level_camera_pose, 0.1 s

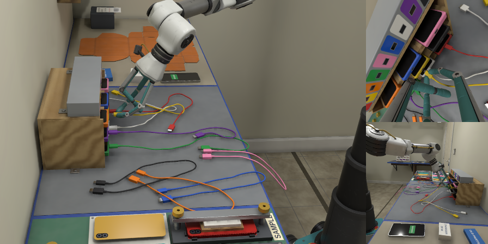R -155 661 1179, -57 82 -8, 81 57 16, 38, tips 0 53 155, 11 4 199, -9 5 199. Base. Camera 1596, 3 50 86, 100 -5 0
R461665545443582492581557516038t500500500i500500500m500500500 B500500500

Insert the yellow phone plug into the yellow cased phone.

R460665545443582492581557515022i484499495m516499495
